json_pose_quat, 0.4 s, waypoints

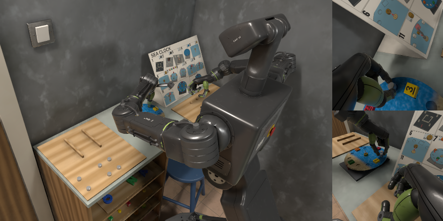R 375 -345 96, -20 61 -77, 91 40 9, 13, tips 17 27 107, 17 67 108, 6 43 74, -10 40 66, -21 39 60. L 537 -165 58, 0 -1 -100, -73 68 0, 3, tips 15 -35 124, 16 -60 125, 7 -45 63, -10 -43 56, -22 -42 51. Base. Camera -164 679 864, 45 -65 -61, -77 -63 9
{"right": {"position": [0.375, -0.345, 0.096], "rotation": [0.263, -0.501, -0.795, -0.220], "gripper": 0.013, "thumb": [0.017, 0.027, 0.107], "index": [0.017, 0.067, 0.108], "middle": [0.006, 0.043, 0.074], "ring": [-0.010, 0.040, 0.066], "little": [-0.021, 0.039, 0.060]}, "left": {"position": [0.537, -0.165, 0.058], "rotation": [0.004, 0.398, -0.917, 0.003], "gripper": 0.003, "thumb": [0.015, -0.035, 0.124], "index": [0.016, -0.060, 0.125], "middle": [0.007, -0.045, 0.063], "ring": [-0.010, -0.043, 0.056], "little": [-0.022, -0.042, 0.051]}, "base": [0.000, 0.000, 0.000]}

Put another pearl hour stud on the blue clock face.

{"right": {"gripper": 0.014, "index": [0.018, 0.067, 0.108], "middle": [0.006, 0.044, 0.074]}, "left": {"position": [0.536, -0.164, 0.053], "rotation": [0.002, 0.398, -0.917, 0.017], "gripper": 0.000, "thumb": [0.017, -0.048, 0.120], "index": [0.018, -0.048, 0.121], "little": [-0.021, -0.042, 0.051]}}
